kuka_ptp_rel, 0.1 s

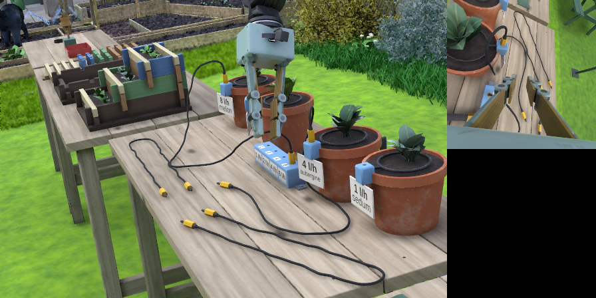R joints 0 48 108 -99 -31 12, 867 170 169, 27 51 -82, 95 -2 31, 30. Torso joints 247. Base. Camera 1407 1618 686, -27 -90 -34, -94 32 -12

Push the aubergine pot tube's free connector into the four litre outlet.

PTP_REL {A1 -1.16, A2 -0.29, A3 0.42, A4 2.48, A5 4.05, A6 -4.08}
